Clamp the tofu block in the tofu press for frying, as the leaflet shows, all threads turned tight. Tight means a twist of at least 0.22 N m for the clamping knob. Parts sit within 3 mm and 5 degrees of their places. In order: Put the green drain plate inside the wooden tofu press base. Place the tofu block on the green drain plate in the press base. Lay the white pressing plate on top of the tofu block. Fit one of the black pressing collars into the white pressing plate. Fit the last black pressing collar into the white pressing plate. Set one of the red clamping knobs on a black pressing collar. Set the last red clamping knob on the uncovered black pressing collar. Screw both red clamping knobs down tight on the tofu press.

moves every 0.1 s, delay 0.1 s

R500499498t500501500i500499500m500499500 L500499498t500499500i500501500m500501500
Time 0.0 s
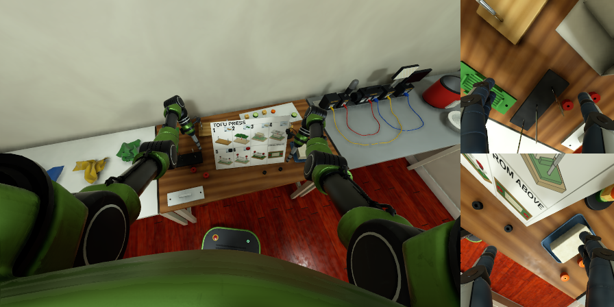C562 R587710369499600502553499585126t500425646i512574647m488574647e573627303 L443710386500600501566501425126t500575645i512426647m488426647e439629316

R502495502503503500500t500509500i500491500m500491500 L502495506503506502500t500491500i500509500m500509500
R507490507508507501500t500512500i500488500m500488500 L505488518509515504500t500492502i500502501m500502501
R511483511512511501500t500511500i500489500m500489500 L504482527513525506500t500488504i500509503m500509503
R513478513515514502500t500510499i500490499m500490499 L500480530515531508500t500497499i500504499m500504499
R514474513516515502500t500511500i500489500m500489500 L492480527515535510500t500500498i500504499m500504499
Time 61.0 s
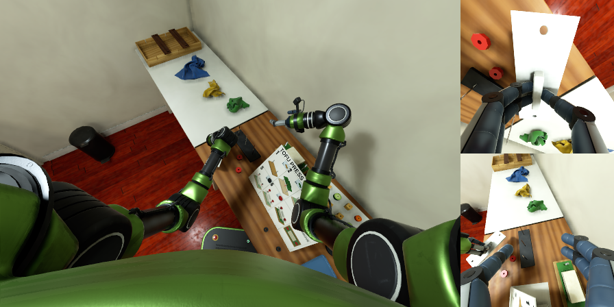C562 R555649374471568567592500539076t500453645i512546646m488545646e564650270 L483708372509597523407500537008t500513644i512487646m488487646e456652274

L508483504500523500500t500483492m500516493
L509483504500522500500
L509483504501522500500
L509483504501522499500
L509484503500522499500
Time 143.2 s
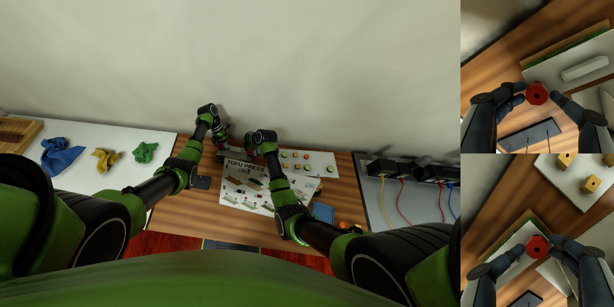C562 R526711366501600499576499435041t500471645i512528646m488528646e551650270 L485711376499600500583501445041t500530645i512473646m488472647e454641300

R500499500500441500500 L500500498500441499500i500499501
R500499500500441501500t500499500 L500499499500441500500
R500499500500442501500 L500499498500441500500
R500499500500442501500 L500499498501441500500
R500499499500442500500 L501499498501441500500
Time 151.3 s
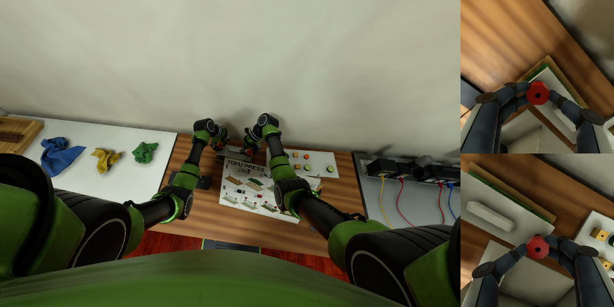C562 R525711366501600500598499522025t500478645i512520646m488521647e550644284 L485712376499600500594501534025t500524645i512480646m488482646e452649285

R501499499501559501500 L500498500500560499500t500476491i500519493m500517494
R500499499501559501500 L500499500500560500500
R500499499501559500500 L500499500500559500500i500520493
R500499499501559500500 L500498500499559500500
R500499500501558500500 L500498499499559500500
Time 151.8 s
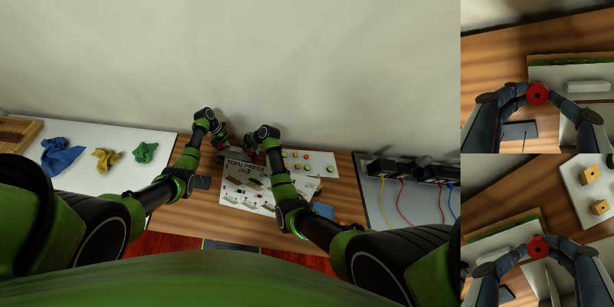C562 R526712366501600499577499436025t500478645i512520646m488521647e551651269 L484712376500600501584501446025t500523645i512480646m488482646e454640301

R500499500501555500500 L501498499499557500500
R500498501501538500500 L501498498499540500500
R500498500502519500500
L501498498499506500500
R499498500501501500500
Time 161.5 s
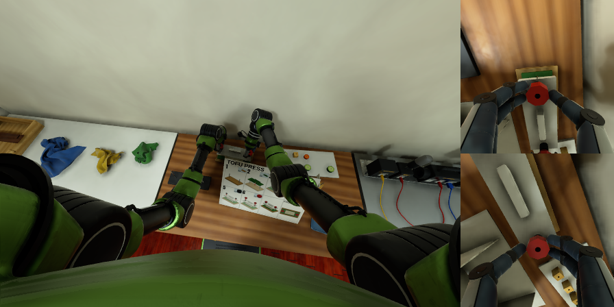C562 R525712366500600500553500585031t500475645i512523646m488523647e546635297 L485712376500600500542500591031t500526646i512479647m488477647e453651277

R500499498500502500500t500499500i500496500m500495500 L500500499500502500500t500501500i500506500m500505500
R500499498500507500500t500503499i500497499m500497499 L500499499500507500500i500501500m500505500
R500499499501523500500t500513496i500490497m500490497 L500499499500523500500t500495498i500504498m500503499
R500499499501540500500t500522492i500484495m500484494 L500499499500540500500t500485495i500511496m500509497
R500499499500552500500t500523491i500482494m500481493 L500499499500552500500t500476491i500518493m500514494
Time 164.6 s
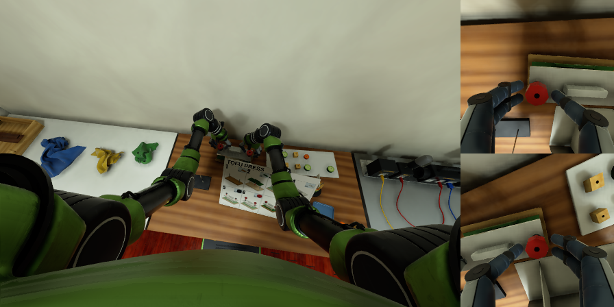C562 R526712366501600500598499479044t500469645i512530647m488530647e551648276 L485712376500600500600500491043t500531646i512470647m488471646e452645293

R500499500500444500500 L500500498500443500500
R500499499500444500500 L500499499500443500500
R500499499500444500500 L501499499501442500500
R500499499500443500500 L501499498501442500500
R500498499500446500500 L501499498501446500500
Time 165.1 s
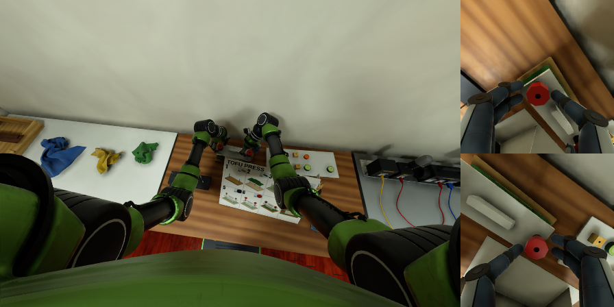C562 R526712366501600501579499562044t500469645i512530647m488530647e549639291 L484712376499600499569501572043t500531646i512470647m488471646e452651279

R499498499499463501500 L501499499501463499500
R499498499499482500500
R500499499 L501499499501494500500
hold
hold
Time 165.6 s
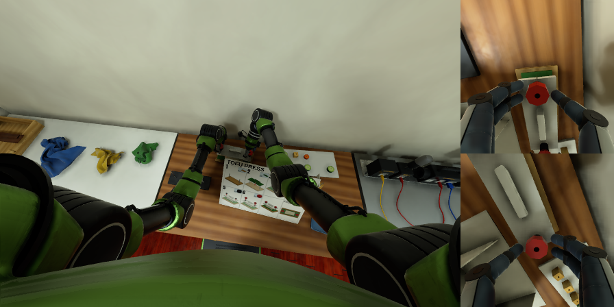C562 R526712366500600500554500584044t500469645i512530647m488530647e547635297 L485712376500600501542499591043t500531646i512470647m488471646e453652276

hold
R499499498t500503501i500496500m500495500 Lt500495500i500505500m500504500
R499499497t500504501i500495500m500494500 L499499500499501500500t500494500
Rt500504500i500495500 Li500505500m500505500
Rt500506500i500495500m500494500 L499499500500500500500t500494500i500506500m500504500
Rt500506500i500495500m500494500 L500499499t500499500i500505500m500504500
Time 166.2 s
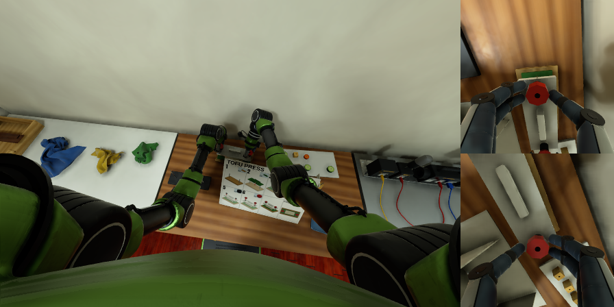C562 R526711365500600500554500584035t500473646i512525647m488524647e547636296 L485712376500600500543500590034t500526646i512475647m488475646e453651277

Ri500495500m500494500 L500499498500500500500i500506500m500504501
R500499498500502500500t500501500i500495500m500499500 L500499498500502500500i500501499m500504500
R500500498500507500500i500495500 L500499499500507500500m500505500
R500500499500522500500t500510497i500494498m500491497 L500499499500523500500m500506500
R500500499500539500500t500520493i500487495m500483494 L500499499500540500500m500502500
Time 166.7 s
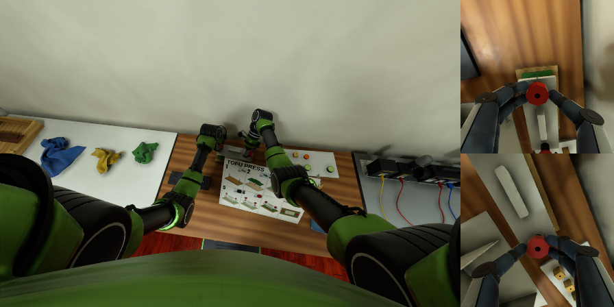C562 R525711365500600500559500581029t500476646i512521647m488523648e547637295 L485712376500600500547500588030t500526646i512478646m488480647e452651277

R500500499500551500500t500526488i500482492m500477491 L500499499500552500500t500491497i500506499m500505498
R500499499501556501500t500525489i500483493 L500499500501556499500t500482494i500513497m500509496
R500499499501557501500 L500499500500557499500t500474489i500519494m500516493
R501499499501557501500 L500498500500557499500m500516493
R501499499500557500500 L500498500500558499500i500519493m500517493
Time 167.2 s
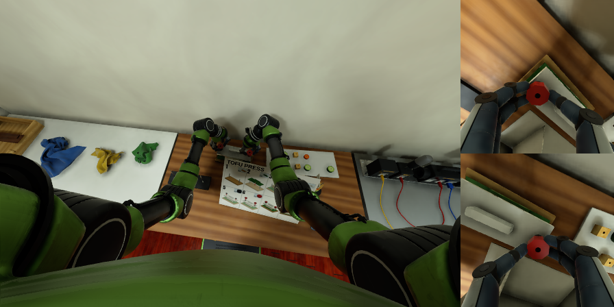C562 R525712366501600500599499516025t500479645i512519646m488521647e551646281 L485712376499600500596501528025t500523645i512479646m488482646e452648287

R500499499500557500500 L499498500500558499500
R500499499501556500500 L499498500500558499500
R500499499501556501500 L500498500500557500500
R500499499501556500500 L500498500499557500500
R500498499501554500500 L500498499499554500500
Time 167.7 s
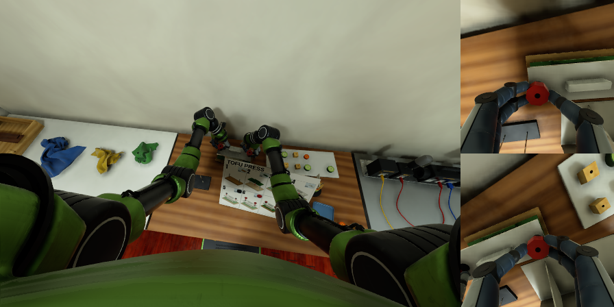C562 R526712366500600499576499435025t500479645i512519646m488521647e550651268 L484712376500600501583501444025t500523645i512479646m488482646e455639303

R499498500502537500500 L500497499499538500500
R499498500502519500500 L501497498499519500500
hold
Lt500479492i500518494m500515495
Lt500477491i500520493m500517494
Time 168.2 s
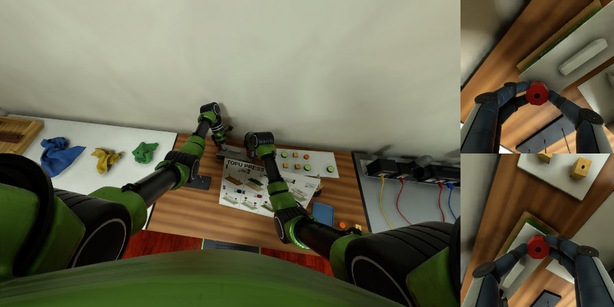C562 R526712366500600500542500409025t500479645i512520646m488522647e549652264 L484712376500600500552500415025t500522645i512479646m488482646e457634308

Rt500518493i500486495m500483494 Lt500482494i500515495m500513496
Rt500506498i500495498m500494498 Lt500494498i500505498m500505498
R499498500500499500500t500499500i500501500m500501500 L500498499t500501500i500499500m500499500
R500499499500497500500t500498500i500502500m500502500 L501498499500498500500t500502500i500498500m500498500
R500499498500493500500t500497500i500503500m500503500 L501498499500493500500t500503500i500498500m500498500
R501499498500478500500t500496500i500503500m500503500 L501499498500477500500t500504500i500497500m500497500
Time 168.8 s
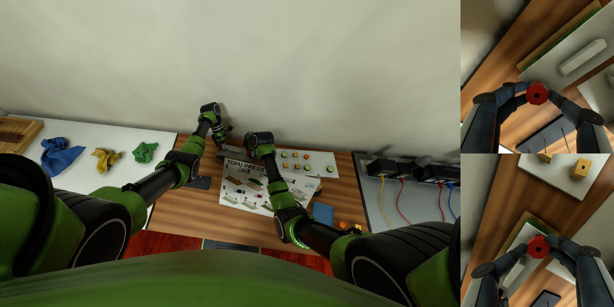C562 R526712366500600499545499411030t500476645i512522646m488524647e550652265 L484712376500600500555500416030t500525645i512476646m488479647e457634308

R501499498500461500500t500492500i500508500m500506500 L501499498500460500500t500507500i500494500m500491500
R501499499501449500500t500492500i500506500 L500499498500449500500t500504500m500490499
R500499499501445500500m500503499 L500499499500444500500t500503500m500493500
R499498500501444501500t500499500 L500499498500443499500m500498500
R500499500500444501500 L500499498501443499500
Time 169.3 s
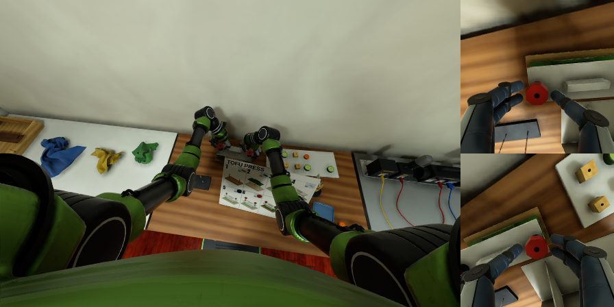C562 R526712365501600500593499463045t500468645i512529646m488529646e551649273 L485712376500600499597500475043t500530645i512471647m488470646e453643296

R500499500500444501500 L500499498501443500500
R500499500500444500500 L500499498501444500500
R500499500500444500500 L500500498500444500500
R500499500500444500500 L500500498500443500500
R500499499499444500500 L500499499501443500500
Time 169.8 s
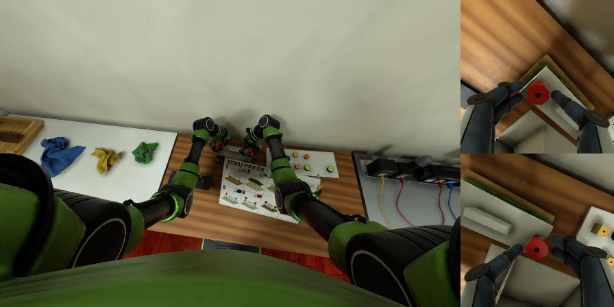C562 R526712366500600501588499547044t500469645i512529646m488530646e550642288 L484712376499600499581501559043t500531645i512470647m488471646e452650281

R500498499499447500500 L501499499501446500500
R499498498499464500500 L502498499502463499500
R499498498500482500500
L501499499
L500500499500499500500
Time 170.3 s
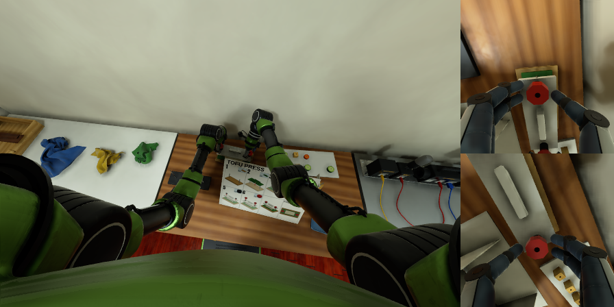C562 R526712365500600500555500584044t500469645i512529646m488530646e547636296 L485712376501600501542499591043t500531645i512470647m488471646e453652276

hold
hold
Rt500504500i500496500m500497500 Lt500497500i500504500m500504500
R499499498500501500500i500495500m500496500 L499499499t500496500i500505500m500505500
Rt500504500
R500499498500500500500t500504500i500495500m500496500 Lt500496500i500505500m500505500
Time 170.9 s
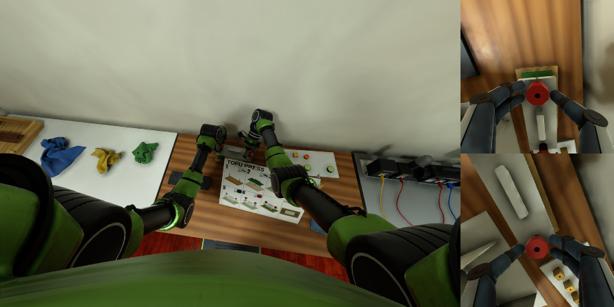C562 R525712365500600500555500583037t500472645i512525646m488526646e547636296 L485712376500600500542499591036t500527645i512474646m488475646e452652276

Rt500504500i500496500m500496500 L500500499t500496500i500505500m500505500
R500500499500500500500t500504500i500496500m500496500 L500500499500501500500t500496500i500505500
R500500499500502500500t500504500i500495500m500496500 L500500499500502500500t500501500i500505500m500505500
R500499498500507500500t500499500i500501500m500496500 L500499499500507500500i500505500m500499500
R500499499500522500500i500501500m500500501 L500499499500522500500t500500501i500501500m500501500
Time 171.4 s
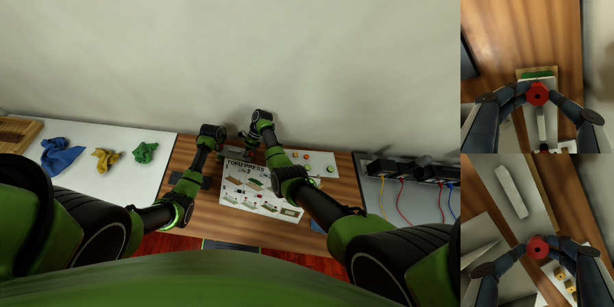C562 R525712365500600500558500582029t500476645i512522647m488522646e547636296 L484712376500600500545500589030t500526645i512480647m488479647e452651277

R500500499500539500500t500509498i500493498m500495499 L500499499500540501500t500489497i500505498m500506498
R500499499500551500500t500518494i500486496m500488496 L500499499500552500500t500481494i500510496m500513496
R500499499501555500500t500516495i500488496m500490496 L500499499500557500500t500487496i500508497m500508497
R501499500501556500500t500516494i500488496m500489496 L500499499500557499500t500487496i500509497m500509497
R501499500501556501500t500517494i500487496m500488496 L500499499500558499500t500484495i500511497m500511497
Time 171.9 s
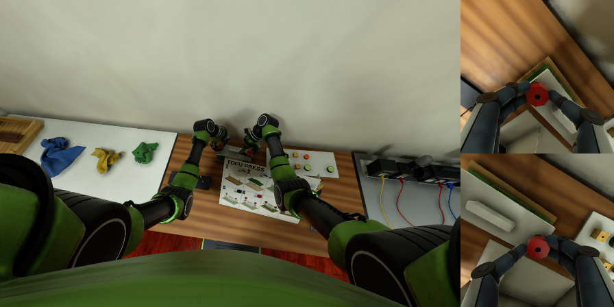C562 R525712365501600500597499523027t500477645i512520646m488521646e550644284 L484712376499600500593501536027t500524645i512481646m488480646e452649284

R501499500501556501500t500520492i500485495m500486495 L500499499500557499500t500483494i500512496m500512496
R501499500501555500500t500522491i500483494m500484494 L500499498500558500500t500482494m500513496
R501499500500555500500t500523490i500482493m500483494 L500499498500557500500t500483494i500511496m500512496
R501498500500555500500 L500499498499557500500t500481493i500513495m500514495
R501498500501556500500 L499499498499557500500t500479492i500515495m500515495
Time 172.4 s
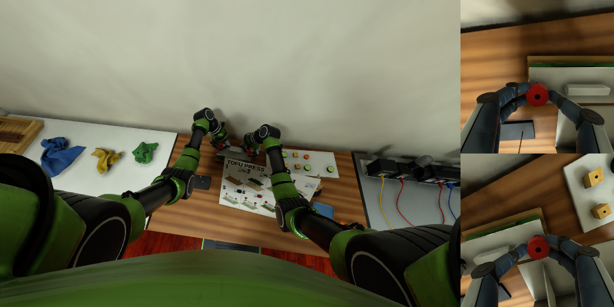C562 R526712366500600499581499441026t500478644i512520646m488521646e551650270 L485712376500600501587500450026t500524645i512482646m488481646e454641300

R500498500501553500500 L499498498499554500500t500481493i500513495m500513495
R500498500502536500500 L499498498499538500500t500479492i500515495m500515495
R500498500501518500500 Lt500477491i500517494m500517494
Lt500479492i500515495m500515495
Lt500478491i500516494m500516494
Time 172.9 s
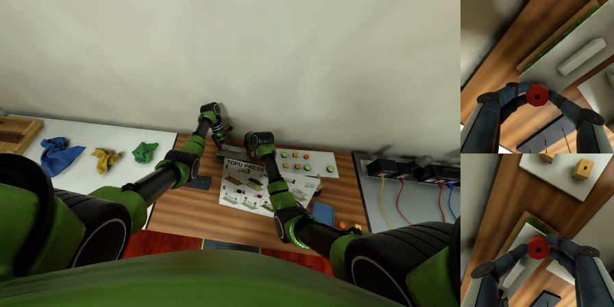C562 R525712366500600500543500410026t500478644i512520646m488521646e549652265 L484712376500600499551499414025t500524645i512482646m488481646e457634309

Lt500477491m500517494
hold
R500498498 L500498498
R500498497
R500497496
Lt500483494i500512496m500513496
Lt500482493i500513495m500514495
Lt500484495i500511496m500512496
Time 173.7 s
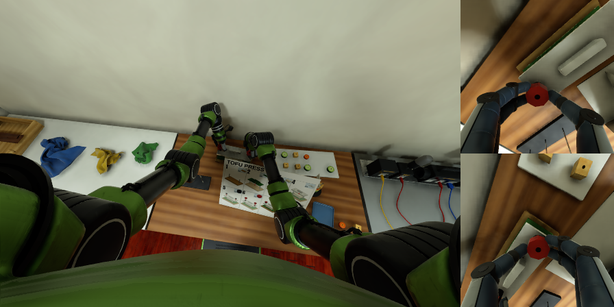C562 R525712365500600500543500410026t500478644i512520646m488521646e550652264 L484712376500600500551500414026t500524645i512482646m488480646e458634309

R500498499
Lt500483494i500512496m500513496
Rt500511496i500490497m500491497 Lt500491497i500506498m500507498
Rt500499500i500499500m500499500 Lt500499500i500501500m500501500
R500497498500499500500t500498500i500501500m500501500 L499499498500499500500t500501500i500498500m500498500
R500498498500497500500t500498500i500503500m500503500 L500499498500497500500t500502500i500497500m500497500
R500498497500486500500t500497500i500504500m500504500 L500499497500486500500t500503500i500496500m500496500
R501499497500469500500t500495500i500507500m500507500 L500499498501468500500t500506500i500491500m500493500
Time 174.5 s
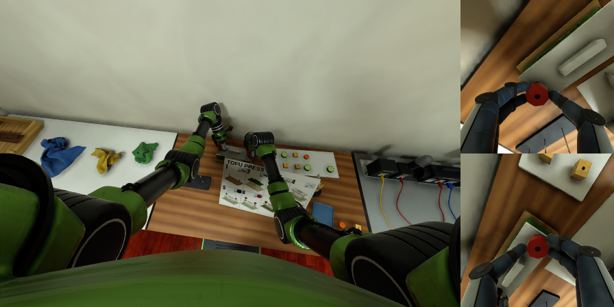C562 R525712365500600499548500412032t500474645i512523646m488523646e550652265 L484712376500600499556500417032t500527645i512479646m488477646e457634308

R501500498500454500500t500494500 L500499498501453500500t500505500
R500500499500447500500t500497500 L500499498500445500500t500502500m500495500
R499499500501445501500 L500499498500443499500
R500499500501444501500 L500499499500443499500
R500499500500444501500t500500501 L500499498501443499500
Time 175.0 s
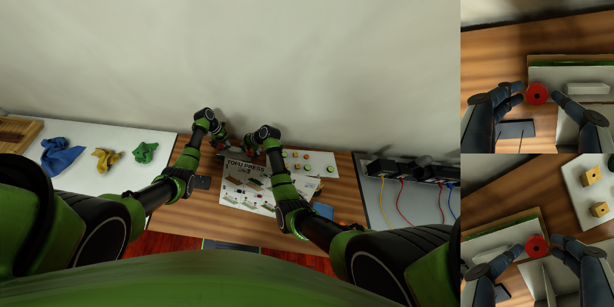C562 R526712365500600500596500471043t500469645i512529647m488529646e551649274 L484712376500600500599500483043t500530645i512471646m488471646e452644294

R500499500500444500500 L501499498501443500500
R500498500500444500500 L501500498500443500500
R500498499500444500500 L501499499500443500500
R500499499500445500500 L500499499501443500500
R500499499499445500500 L500499499501443500500
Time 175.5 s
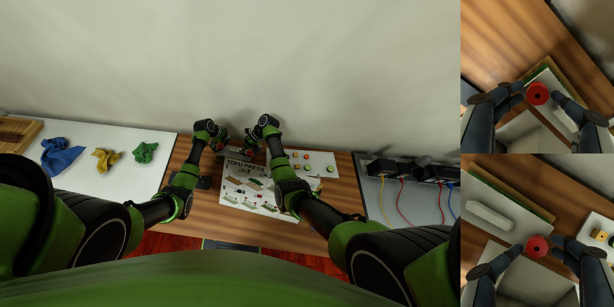C562 R526712365500600501584499555043t500469646i512529647m488529646e549641289 L484712376499600499575501566043t500530645i512471646m488471646e452650280

R499499499499455500500 L501499499501454499500
R499498498499473500500 L502499499501473499500
L501498499501489500500
hold
hold
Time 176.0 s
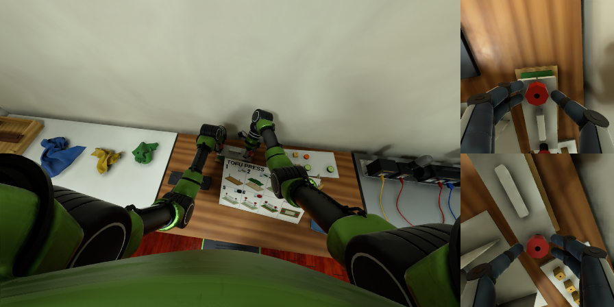C562 R526712365500600500555500583043t500469646i512529647m488529646e547636296 L485712376500600500542500591043t500530645i512471646m488471646e453652276

hold
L500500499
R500499500 L500500499
R500500501
hold
hold
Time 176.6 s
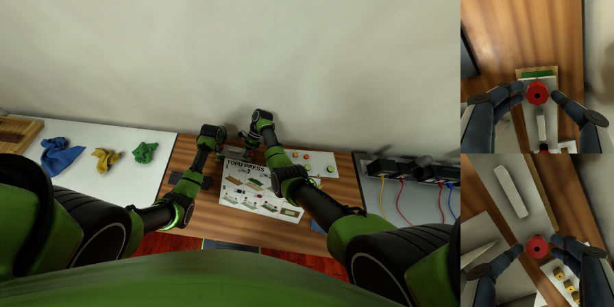C562 R526712366500600500555500583043t500469646i512529647m488529646e547636297 L485712376500600500542500591043t500530645i512471646m488471646e453652276

hold
R500500498t500505500i500496500m500496500 Lt500496500i500504500m500504500
R499500498t500506500i500495500 L499498499m500505500
R499500498m500496500 Lt500496500i500504500
Rt500506500i500495500m500496500 Lt500496500i500504500m500505500
Rt500506500i500495500m500496500 Lt500496500i500504500m500505500
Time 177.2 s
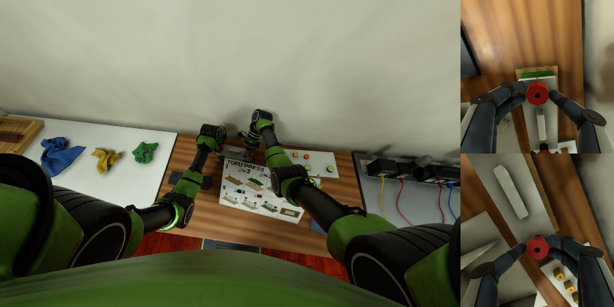C562 R525712365500600500555500583033t500475646i512524646m488525646e547636297 L484712376500600500542500591034t500526645i512475646m488476646e452652276

Rt500501499i500495500m500496500 L500500499500501500500t500501500i500504500
R500499499501502500500t500500499i500495500m500496500 L500500499500502500500t500501500i500504500m500505500
R500499499500507500500i500495500m500501500 L500500499500507500500i500504500m500505500
R500499499500523500500t500508498i500497499m500497499 L500499499500522500500i500504500m500499500
R501499499500540500500t500517495i500491497m500490497 L500499499500540500500t500497499i500502499m500502499
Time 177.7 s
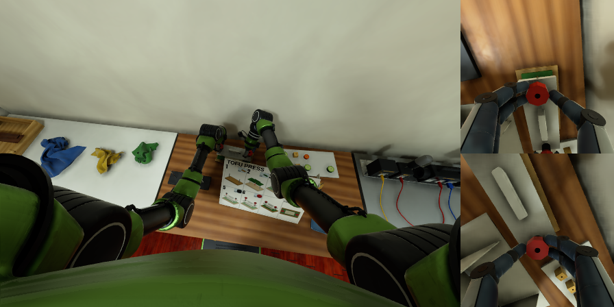C562 R525712366500600500563500577028t500476645i512519647m488523647e547637295 L484712376500600500551500586030t500527645i512479647m488481647e452651277

R501500499500551500500t500523491i500486494m500483494 L500499500500552500500t500488496i500508497m500508497
R501499499500556500500t500524490i500484493m500482493 L501498500500557499500t500480493i500514495m500515495
R501499499500557500500t500524490i500483493m500481493 L501498500500558499500t500482494
R501499499501557501500 L501498500500558499500t500481493i500514495m500515495
R501499499501557501500i500484494 L500498499501557499500t500485495i500511497m500512496
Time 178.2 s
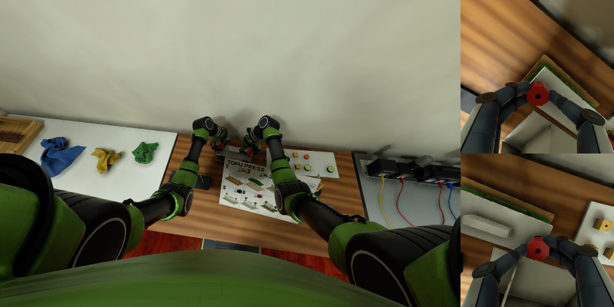C562 R525712366501600499600499505024t500479645i512518646m488522646e551646281 L484712375499600499598501519026t500524644i512481646m488481646e452648287

R501499499501557500500 L500498499500557499500t500484494i500512496m500513495
R500499499501557500500 L500498499500557500500t500485496i500511497m500513496
R500499499501557500500 L501498499500558500500t500485495i500511496
R500499499501557500500 L501498499500558500500
R499499500501554500500 L501498498499554499500
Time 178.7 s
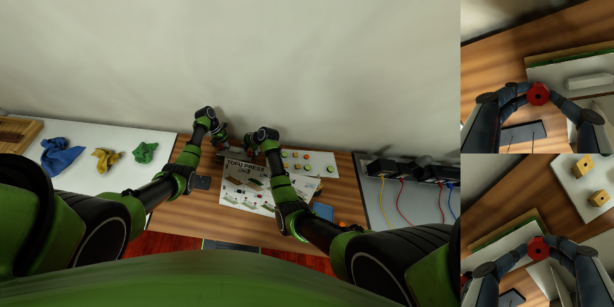C562 R526712366500600499568499426024t500479645i512519646m488522646e550651267 L484712376500600501576501435026t500524645i512481646m488481646e455638303

R499498500501537500500 L501498498499537499500t500483494i500513496m500515495
R498498500502519500500 L500498498499519500500t500481493i500515495m500517494
Lt500479492i500517494m500519493
R499498499501501500500t500521491i500482493m500479493
hold
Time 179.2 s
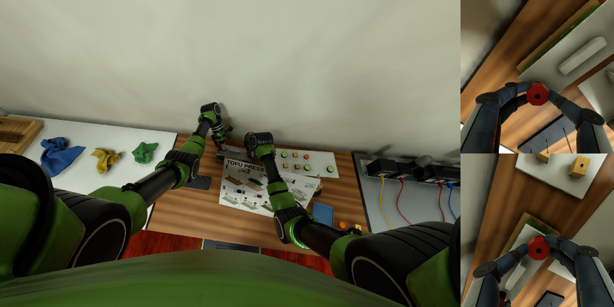C562 R526712366500600500539500408024t500480644i512519646m488523646e549652264 L484712375500600499550500414025t500523644i512481646m488481646e457634309

hold
Rt500516494i500486495m500484495 Lt500484494i500513495m500515494
R499498499500499500500t500506499i500495499m500494499 L501498498500499500500t500495499i500505499m500505499
R499498499500497500500t500499500i500501500m500501500 L501498498500497500500t500501500i500499500m500499500
R500499498500493500500t500498500i500502500m500502500 L501498497500493499500t500502500i500498500m500498500
R500499498500477499500t500497500i500503500m500503500 L501499498500477499500t500503500i500497500m500497500
R500499498500460499500t500496500i500504500m500504500 L500499498501460500500t500504500i500497500m500497500
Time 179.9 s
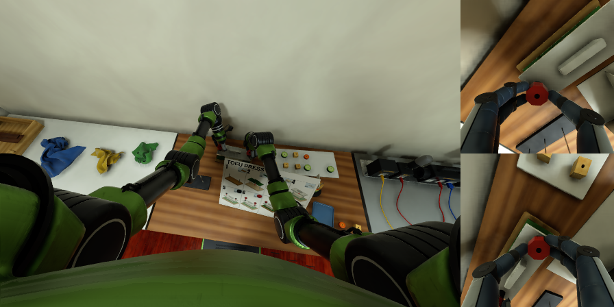C562 R526712366500600500545500411029t500477645i512522647m488525646e550652265 L485712375500600500555500417030t500525645i512478646m488478647e457635307

R500499498500448500500t500493500i500508500m500505500 L499499498500447500500t500505501i500493500m500492500
R500499499500444501500t500493500i500506500m500503500 L499499498500443500500i500493500
R500499500501442501500t500494500 L500499498500443499500i500495500m500495500
R500499500501442501500t500498500i500502500 L500500498500443500500
R500499500500442501500 L500500499501443500500t500501500
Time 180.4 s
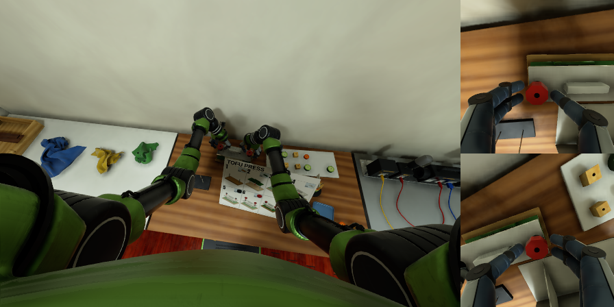C562 R526712366501600500595499470043t500469645i512529647m488529647e551648276 L485712376500600500598500482042t500530646i512471646m488470647e452645293

R500499500500443500500t500501500 L501499499501443500500
R500499500500443500500 L501499498501443500500
R500499499500443500500 L501499498501443500500
R500498499499443500500 L500499498501443500500
R500498499499446500500 L501499499501446499500
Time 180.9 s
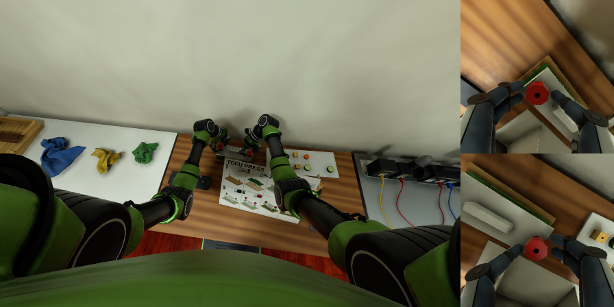C562 R526712366500600501583499556043t500469645i512529647m488529647e549639292 L484712375499600499576501565043t500531646i512471646m488470647e452651279

R499498499499463500500 L501499499501462499500
hold
R500499499500495500500
hold
hold
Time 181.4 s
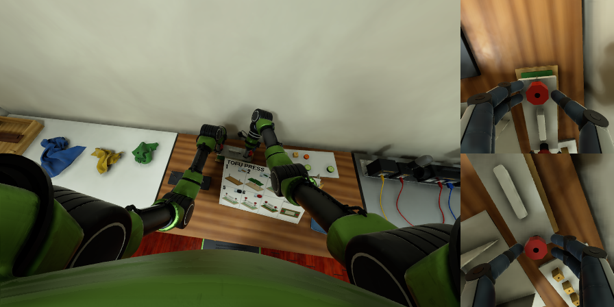C562 R526712366500600500553500585043t500469645i512529647m488529647e547635297 L485712375500600500542500591043t500531646i512471646m488470647e453652276

R499499497t500504500i500496500m500496500 L500499499t500496500i500504500m500505500
R499498496i500495500m500495500 L499499500t500495500i500505500m500506500
Rt500504500i500495500m500495500 Lt500495500
Rt500504500i500495500m500495500 Lt500495500i500505500m500506500
R499499498t500504500i500495500m500495500 Lt500495500i500505500m500506500
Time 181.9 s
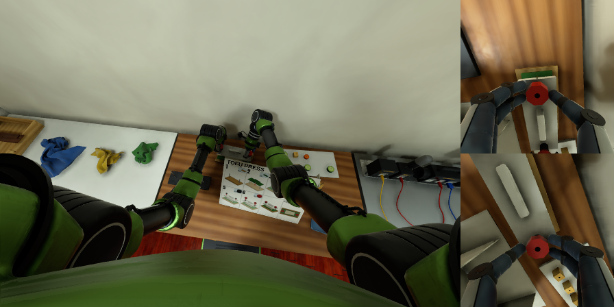C562 R525712365500600500553500585034t500474645i512524647m488524647e547636296 L484712376500600500542500591033t500526646i512475646m488476647e452652276

R500499498500501500500t500504500i500495500m500495500 Lt500499500i500505500m500506500
R500499498500502500500t500504500i500499500m500498500 L500499498500502500500i500505500m500501500
R500499498500506500500t500500501i500499500 L500499498500507500500i500505500
R500500499500522500500t500508497i500492497m500492497 L500500499500524500500t500489497i500505498m500508497
R500500499500540500500t500517493i500484495m500485495 L500500499500542500500t500480493i500511496m500515495
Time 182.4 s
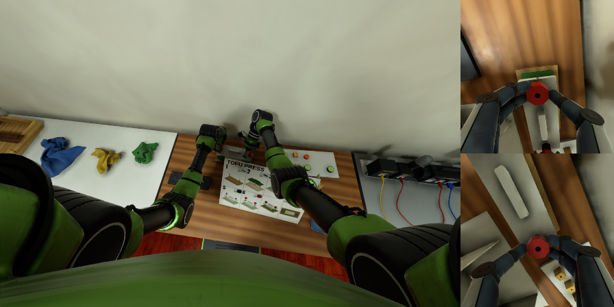C562 R525712365500600500561500579029t500477646i512523647m488522647e547637295 L484712375500600500552500586028t500525646i512480647m488479647e452651277

R500499499500552500500t500524489i500480492m500480492 L500499499500554500500t500480493
R500499499500556500500i500481493m500482493 L500499499500559500500t500480492i500511496m500515495
R500498499501557500500i500481493 L500499499500560499500t500478491i500513495m500516494
R501498499501558500500t500522491m500482494 L500499499500561499500t500476490i500515494m500518493
R501498499501558501500 L500498499500560499500t500478492i500514495m500518494
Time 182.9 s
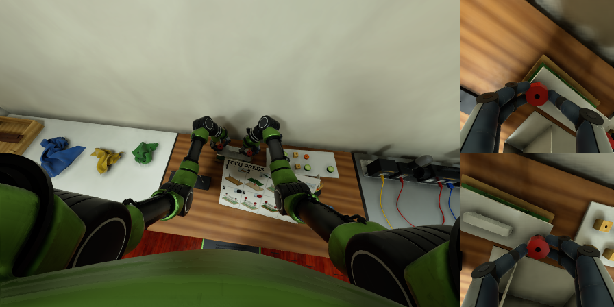C562 R525712365501600500600499507025t500478644i512521646m488520646e550646280 L484712375499600500599501515025t500523645i512481646m488480646e452647288

R501498499501557501500 L500498499500560499500t500477490i500515494m500519493
R500498500501557500500 L499499499500560500500t500476490i500516494
R500498500501557500500 L499499499499560500500
R500498500501557500500 L499498499499560500500
R500498500501554500500 L499498499499557500500
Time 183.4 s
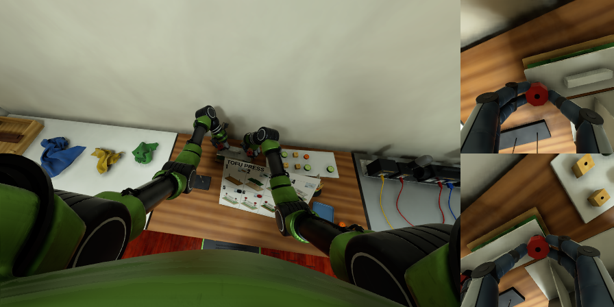C562 R525712365500600499568499427025t500478644i512521646m488520646e550651267 L484712376500600500571500430025t500523645i512481646m488480646e455637305

R500498501501537500500 L500498499499540500500
Lt500481493i500511496m500515495
L500498499500506500500t500483494i500510496m500514495
R499498500501501499500
hold
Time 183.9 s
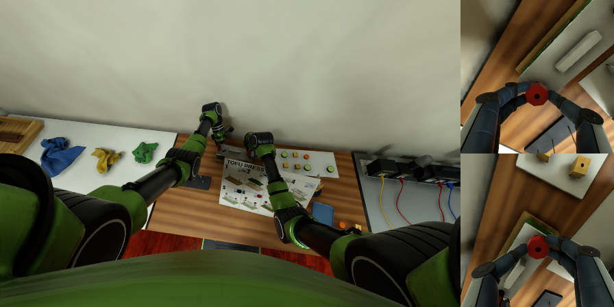C562 R525712366500600499541499409025t500479644i512521646m488520646e549652265 L484712376500600500542500409026t500523645i512481646m488480646e458633310

Lt500482493i500512496m500515495
Lt500479492i500514495m500517494
Lt500477491i500516494m500519493
Lt500483494i500511496m500515495
hold
L499497499
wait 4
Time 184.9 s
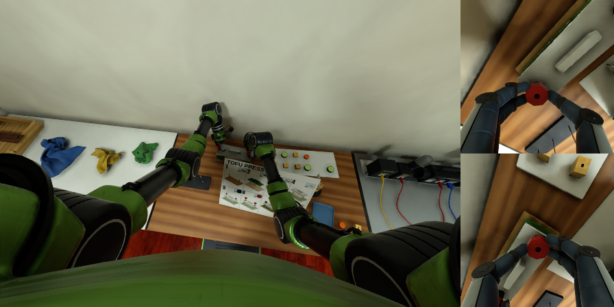C562 R525712366500600499541499409025t500478644i512521646m488520646e549652264 L484712376500600500542500409026t500523645i512481646m488480646e458633310

Rt500511496i500490497m500491497 Lt500491498i500506499m500508498
R501498498t500501500i500499500m500499500 L500497498500499500500t500501500i500501500m500501500
R501498498500498500500t500499500i500501500m500501500 L501497498500498500500t500501500i500499500m500499500
R501499498500493500500t500498500i500503500m500503500 L501498498500493500500t500502500i500497500m500497500
R501499498500477500500t500497500i500504500m500504500 L500499498500477500500t500503499i500496499m500496499
R501499498500460500500t500494500i500506500m500508500 L500499498500458500500t500506500i500493500m500493500
R500499499500448501500t500493500 L500500498500446500500t500505500m500494500
